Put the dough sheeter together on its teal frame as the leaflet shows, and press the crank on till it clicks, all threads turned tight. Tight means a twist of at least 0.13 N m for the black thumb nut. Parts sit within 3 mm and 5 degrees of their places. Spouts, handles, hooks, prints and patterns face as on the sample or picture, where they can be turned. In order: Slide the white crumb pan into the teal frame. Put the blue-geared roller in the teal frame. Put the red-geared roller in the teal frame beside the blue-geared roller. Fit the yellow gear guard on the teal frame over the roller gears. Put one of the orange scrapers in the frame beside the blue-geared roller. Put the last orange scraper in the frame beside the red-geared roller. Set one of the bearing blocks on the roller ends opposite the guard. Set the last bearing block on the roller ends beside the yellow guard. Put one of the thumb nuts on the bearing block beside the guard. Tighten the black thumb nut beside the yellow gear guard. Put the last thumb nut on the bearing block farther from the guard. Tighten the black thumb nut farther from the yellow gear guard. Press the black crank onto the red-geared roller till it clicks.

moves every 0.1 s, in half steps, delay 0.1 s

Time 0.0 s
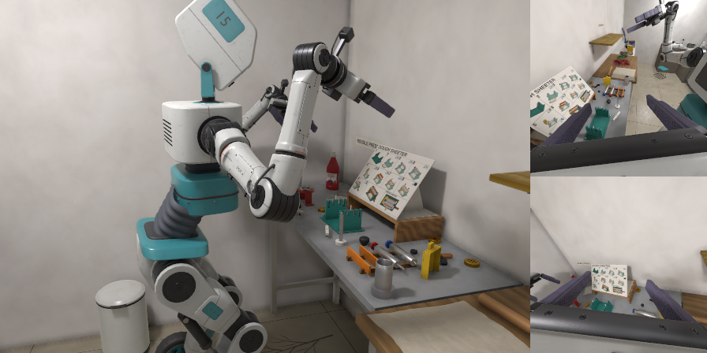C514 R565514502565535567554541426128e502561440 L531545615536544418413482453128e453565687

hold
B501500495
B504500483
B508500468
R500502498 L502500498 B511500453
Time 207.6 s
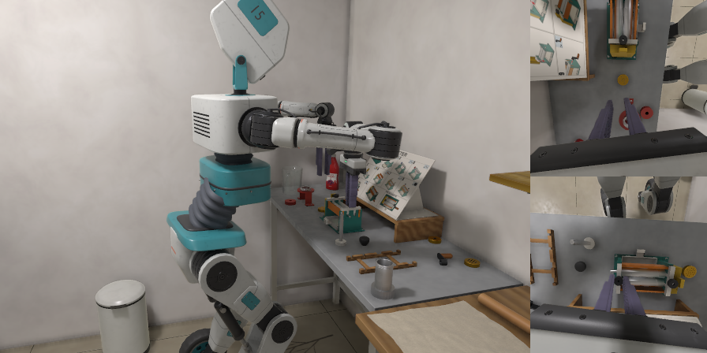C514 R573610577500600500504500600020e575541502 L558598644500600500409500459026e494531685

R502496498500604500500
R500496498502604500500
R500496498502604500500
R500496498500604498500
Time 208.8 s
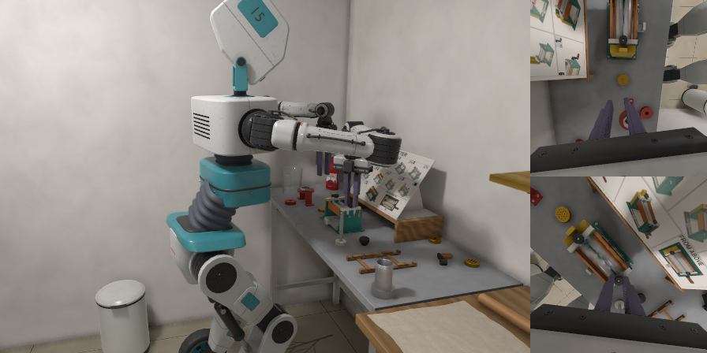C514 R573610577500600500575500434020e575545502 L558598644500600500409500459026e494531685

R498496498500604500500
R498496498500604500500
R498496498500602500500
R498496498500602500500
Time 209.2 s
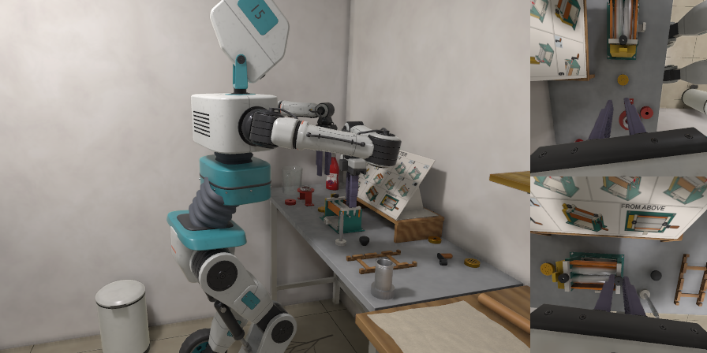C514 R573610577500600500506500400020e574546502 L558598644500600500409500459026e494530685

R498496498500604500500
R498496498500604500500
R498496498500604500500e500500498
R498496498500604500500
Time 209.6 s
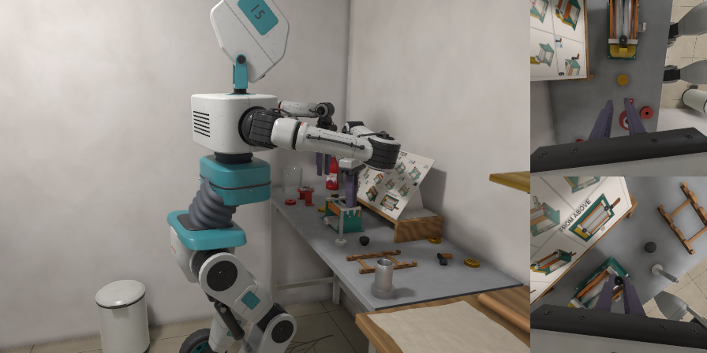C514 R573610577500600500427500432020e574548502 L558598644500600500409500459026e494530685

R500496498500596498500
R500496498500560498500
hold
hold
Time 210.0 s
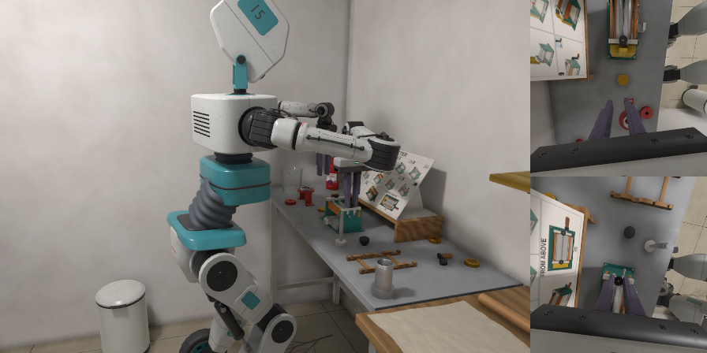C514 R573610577500600500404500472020e574549502 L558598644500600500409500459026e494530685

R500496498500500498500
hold
hold
R500496500500498498510
R500496500500498498507
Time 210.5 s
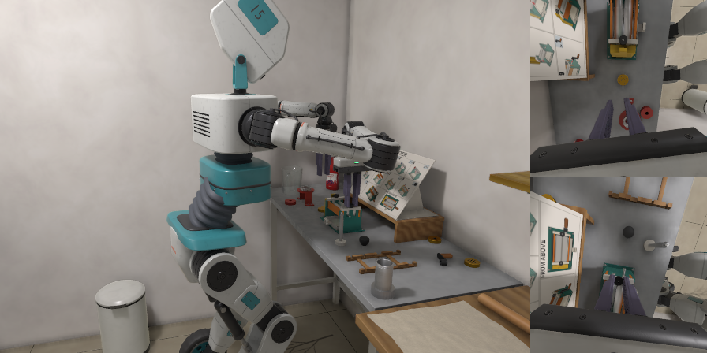C514 R573610577500600500404500472020e574549502 L558598644500600500409500459026e494530685

hold
hold
R500500498500492500500
R500500498500454500500
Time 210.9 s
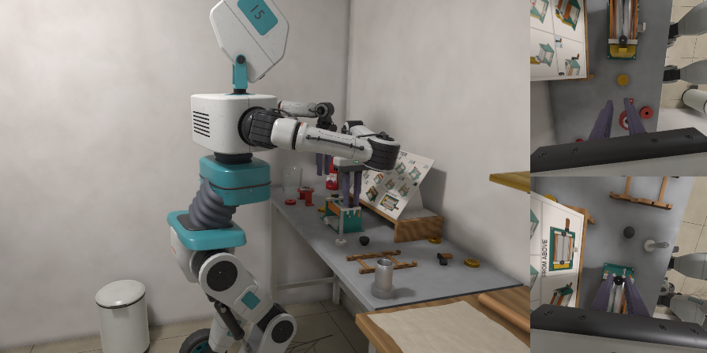C514 R573610577501600500404501471027e574548502 L558598644500600500409500459026e494530685

R500500500500412500500
R500500500500392500500
R500500500498390500500
R500500500498388500500
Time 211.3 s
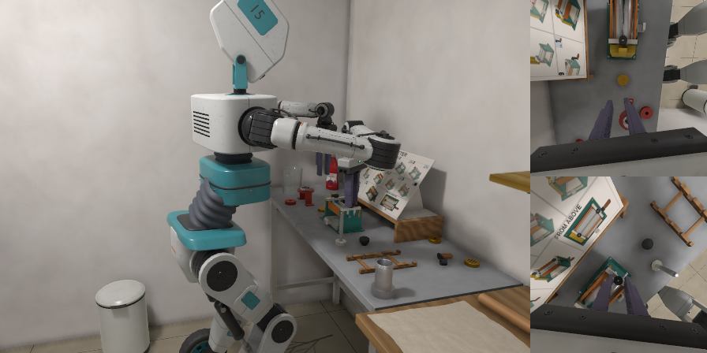C514 R573609577501600500441500419027e574548502 L558598644500600500409500459026e494530685

R500500500500388500500
R500500500500388500500e502486496
R498500500500388500500
R500500500500390502500
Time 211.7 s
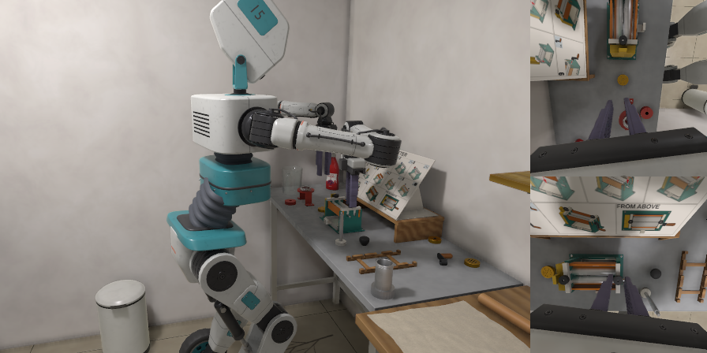C514 R573610577501600500532500405027e574545502 L558598644500600500409500459026e494530685

R500500500500390500500
R500500500500388500500
R500500500498388500500
R500500500498388500500
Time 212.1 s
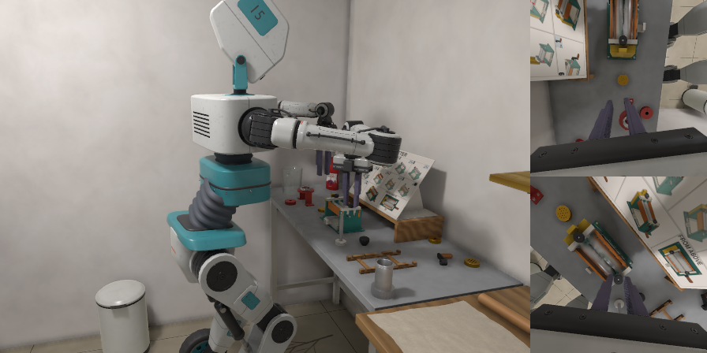C514 R573610577500600500587500451027e575544502 L558598644500600500409500459026e494530685

R500500500500388500500
R500500500500390500500e500488498
R500500500500390500500
R500500500500388500500
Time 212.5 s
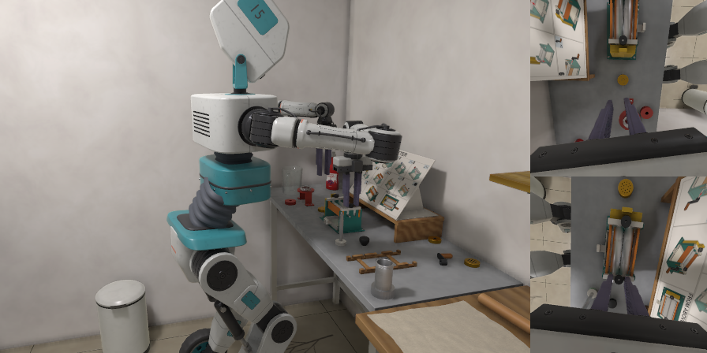C514 R573609577501600500591499542027e575542502 L558598644500600500409500459026e494530685

R500500500498388502500
R500500500498388500500
R500500500500388500500
R500500500500390500500
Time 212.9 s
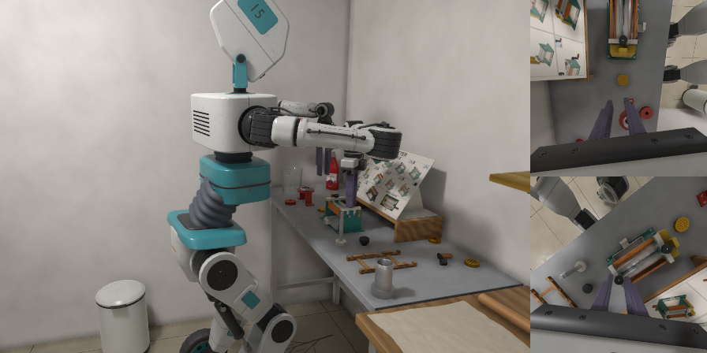C514 R573610577501600500539500592027e575541502 L558598644500600500409500459026e494530685

R500500500498390500500
R500500500498388500500
R500498500500388500500
R500498500500388500500e502488500
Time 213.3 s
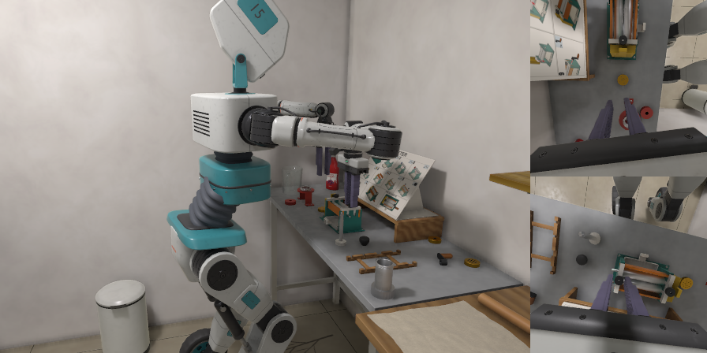C514 R573610577501600500457500590027e575541502 L558598644500600500409500459026e494530685

R500500500498388500473
R500500500498390500500
R500498500500398500500
R500500500500436500500
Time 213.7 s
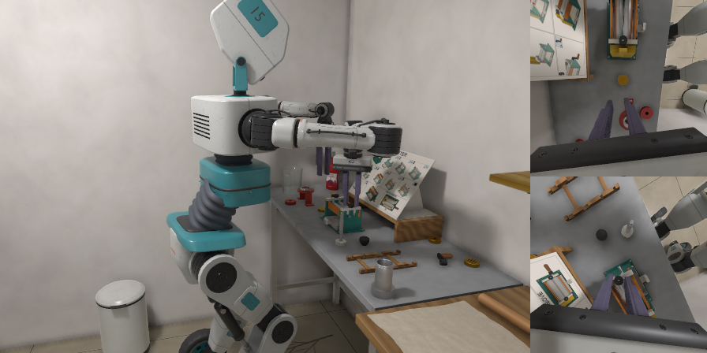C514 R573609577501600500404501529027e575539502 L558598644500600500409500459026e494531685

R500502500500476500500
hold
hold
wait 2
R500502500500544500500
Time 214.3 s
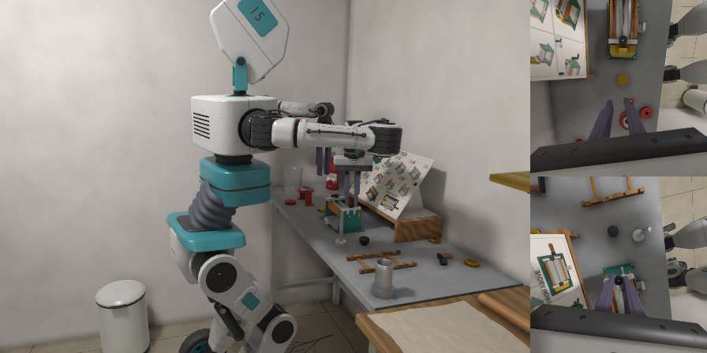C514 R573609577501600500400501510019e575539502 L558598644500600500409500459026e494531685

R500502500500588500500
R500502500500604500500
R500502500500606500500
R500502500500606500500
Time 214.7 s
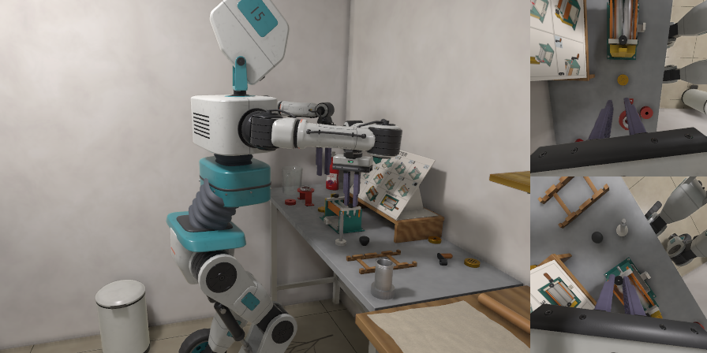C514 R573609577501600500418501557019e575540502 L558598644500600500409500459026e494531685

R502502500500606500500
R502502500502606500500e500496500
R502502498502602500500
R500500500500468500500
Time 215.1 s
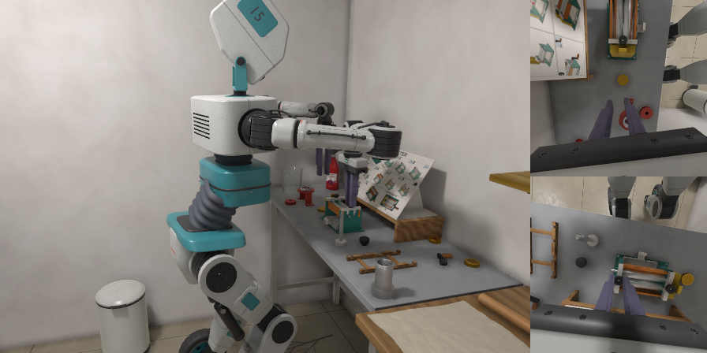C514 R573609577500600500482500598019e575540502 L558598644500600500409500459026e494531685

hold
R500500500498460500500
hold
hold
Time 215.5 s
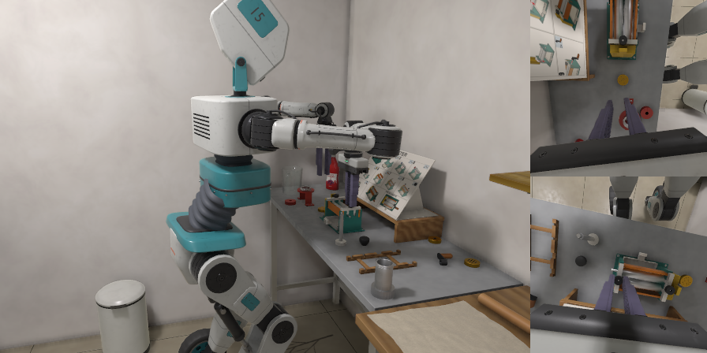C514 R573609577500600500470500595019e575540502 L558598644500600500409500459026e494531685

R500500500498526500500
R500500500498550500500
R500500500500540500500
hold
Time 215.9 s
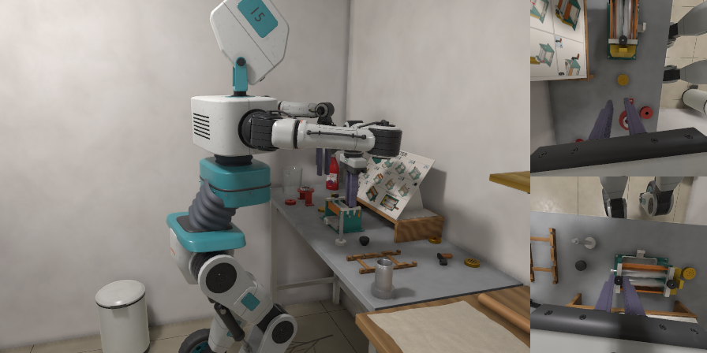C514 R573609577500600499487501599019e575540503 L558598644500600500409500459026e494531685

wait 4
R500502500
hold
hold
R500502500500502500510
R500502500500502500507
hold
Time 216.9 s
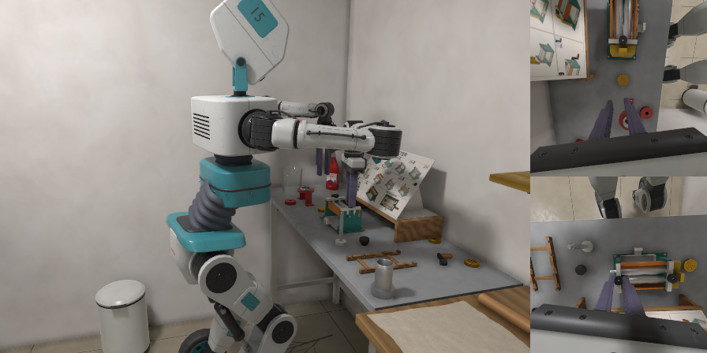C514 R573609577500600500493500600019e575541502 L558598644500600500409500459026e494531685

hold
hold
hold
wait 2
R500500500500460500500
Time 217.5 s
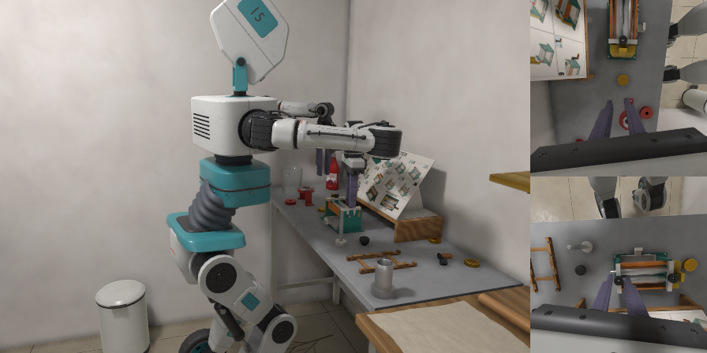C514 R573610577500600500494500600026e575541502 L558598644500600500409500459026e494531685

R500500500500420500500
R500502500500406500500
R500502500500406500500
R500502500500408500500
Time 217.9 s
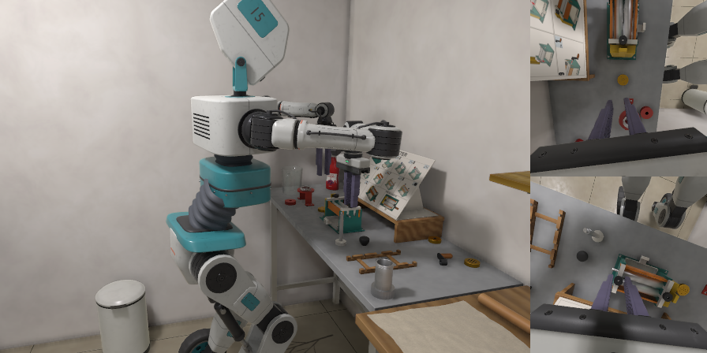C514 R573610577500600500449500586026e575541502 L558598644500600500409500459026e494531685

R502502500500408500474
R502500500500406500500
R500500500500412500500
R500500500500446500500
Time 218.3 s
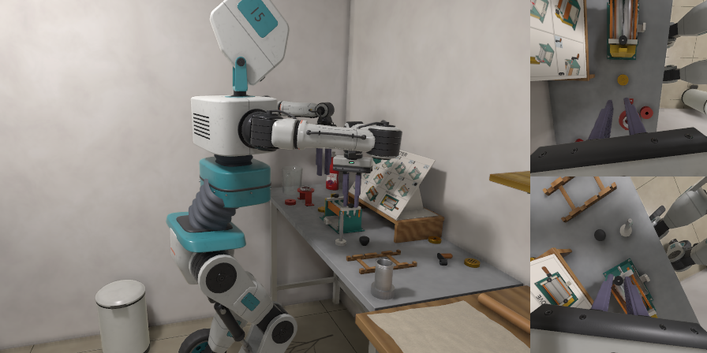C514 R573610577500600500405500533026e575541502 L558598644500600500409500459026e494531685

R500500500500480500500
hold
hold
hold
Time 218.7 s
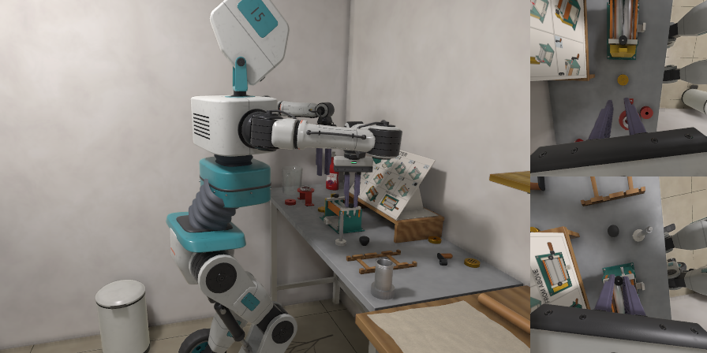C514 R573610577500600500400500509019e575540502 L558598644500600500409500459026e494531685

hold
R500500500500544500500
R500500500500588498500
R500500500500606498500
R500500500500602500500
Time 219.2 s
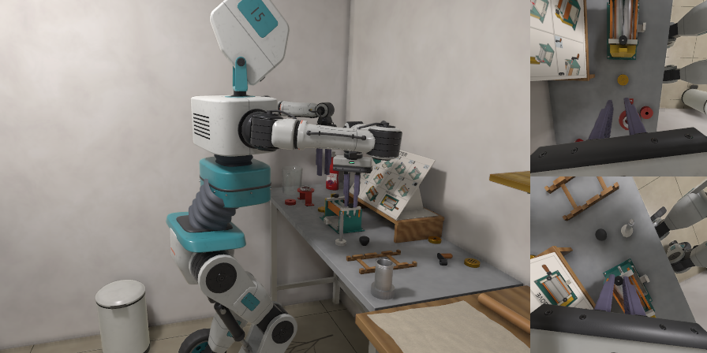C514 R573610577500600500412500547020e575541502 L558598644500600500409500459026e494531685

R500500500500464500500
hold
hold
hold
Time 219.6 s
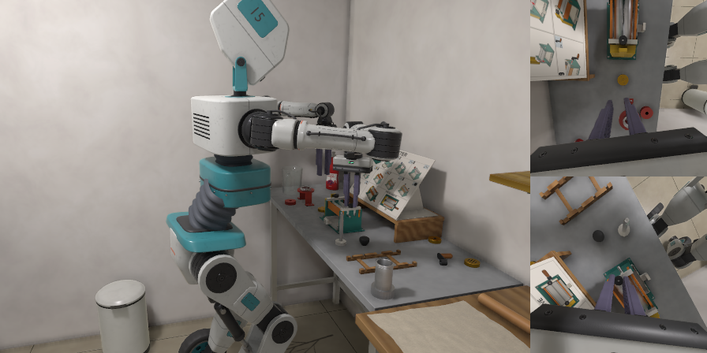C514 R573610577500600500410500543019e575542502 L558598644500600500409500459026e494531685

R500500500500498500500
R500500500500510500500
R500500500500538500500
R500500500500548500500
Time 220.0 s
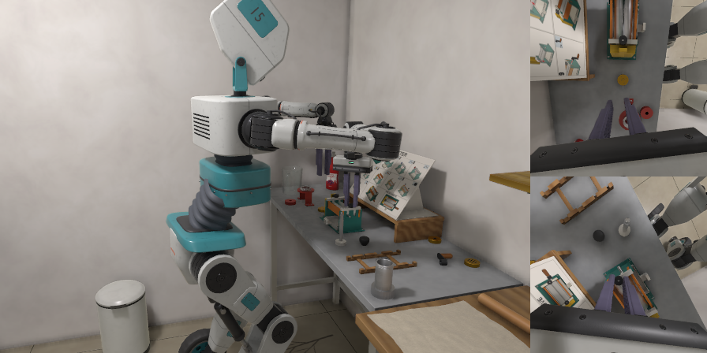C514 R573610577500600500412500548019e575542502 L558598644500600500409500459026e494531685

R500500500500530500500
hold
hold
R500500500500502500510
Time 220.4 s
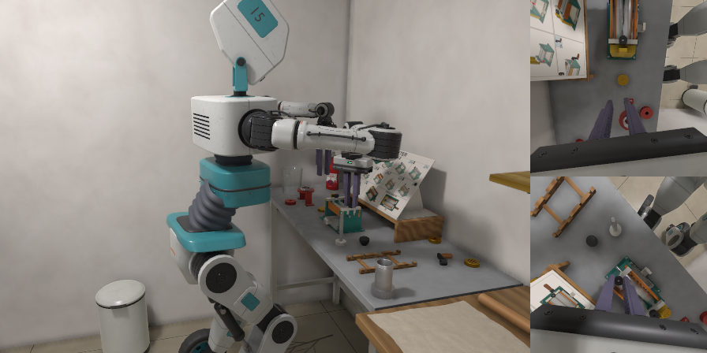C514 R573610577500600500422500562019e575542502 L558598644500600500409500459026e494531685

R500500500500502500507
hold
hold
hold
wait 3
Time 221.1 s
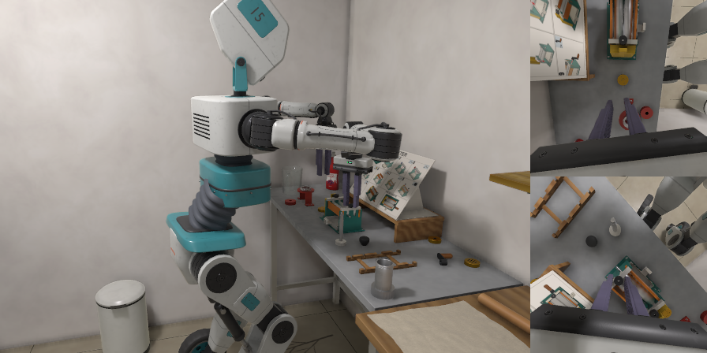C514 R573610577500600500422500563026e575542502 L558598644500600500409500459026e494531685

hold
Re496530500
Re494550502
Re492554504
Re490554506
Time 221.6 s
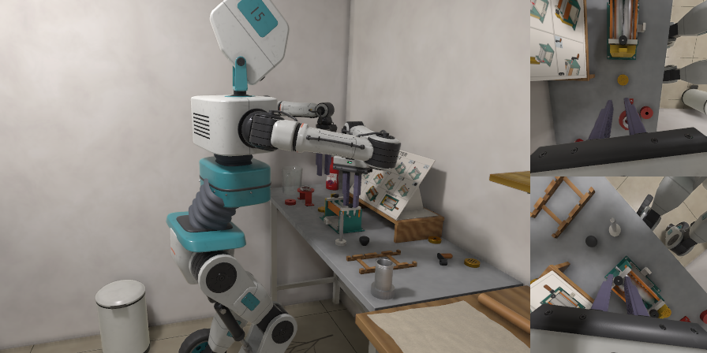C514 R573610577500600500422500563026e574547502 L558598644500600500409500459026e494531685

Re488554510
Re486556511
Re486550511
hold
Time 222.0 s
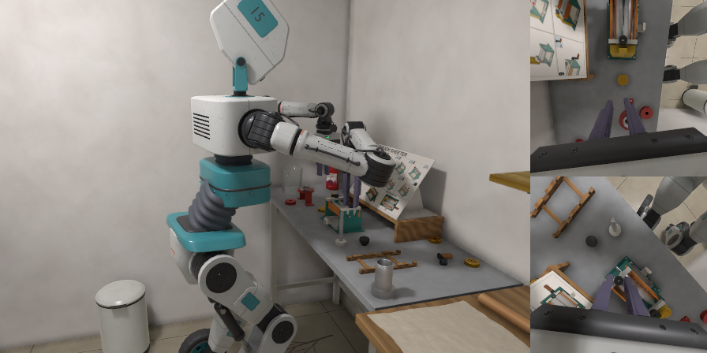C514 R573610577500600500422500563026e572559504 L558598644500600500409500459026e494531685

hold
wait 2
R500498500
R500492500
R500482500
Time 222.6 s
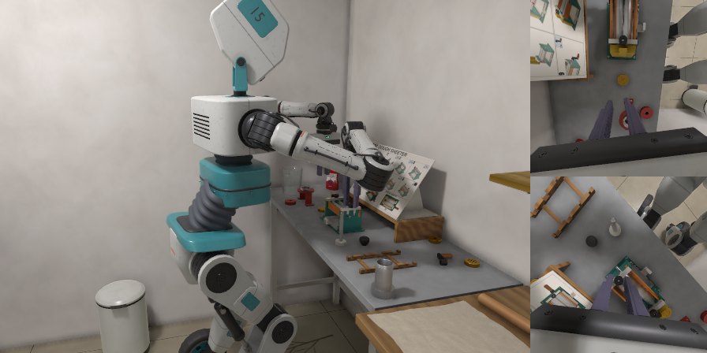C514 R573610577500600500422500563026e571562505 L558598644500600500409500459026e494531685

R500464500e512466500
R500452498500504502500e516450497
R506458490504518508500e511450480
R511472482507536516500e503456464
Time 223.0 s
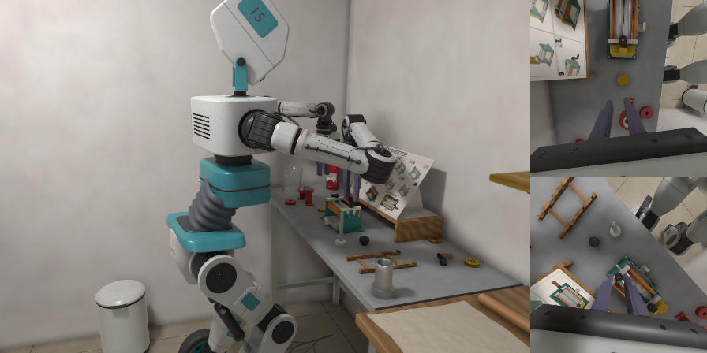C514 R573603577500600500423500564026e573556505 L558598644500600500409500459026e494531685

R519490473511558526500e492478444
R525506467513574534500
R527514463515582537500
R529514463517584537500
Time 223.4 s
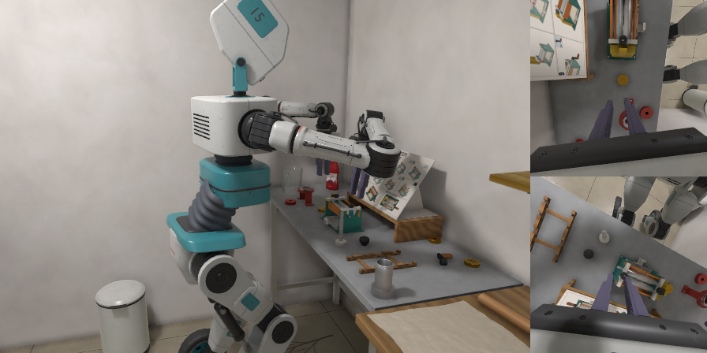C514 R578601571481597514464480591026e569552489 L558598644500600500409500459026e494531685

R533514465517584537500
R535514465517584537500
R537514465515584537500
R539512465515584537500
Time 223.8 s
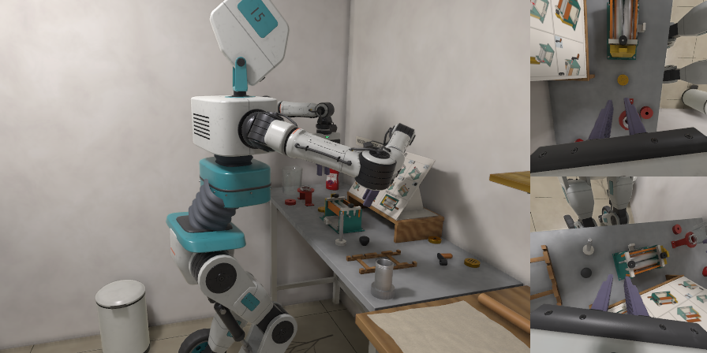C514 R585604563473587541533468589026e559553471 L558598644500600500409500459026e494531685

R541512463515580535500
R544514458515576533500
R546516452513568530500
R548516448511558526500
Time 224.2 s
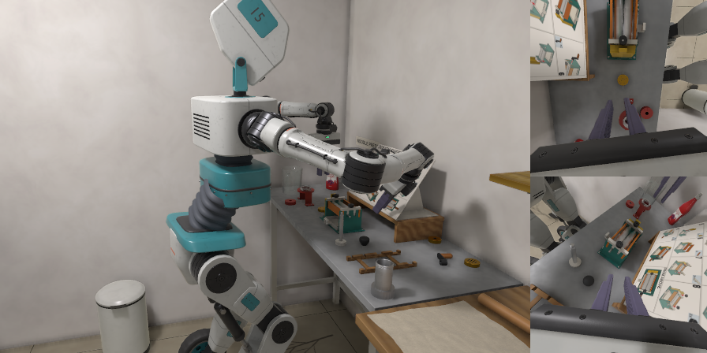C514 R594607554484575564584476549026e549549459 L558598644500600500409500459026e494531685

R550518442509550522500
R552520436509542520500
R554520432507532516500
R555522428506524512500
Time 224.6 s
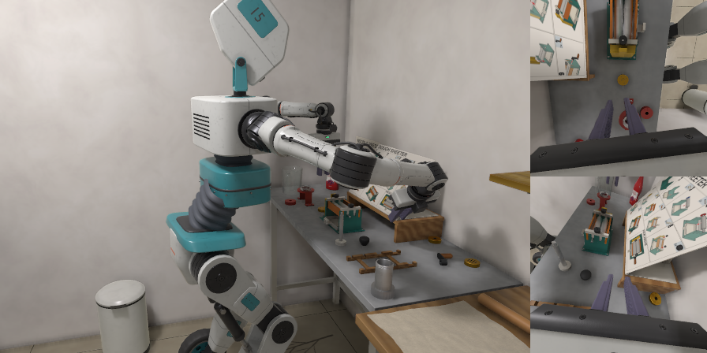C514 R604610542495568573598488518026e545547455 L558598644500600500409500459026e494531685

R555524424504516510500
R555526420502510508500
R557524418502508506500
R557524418502506504500
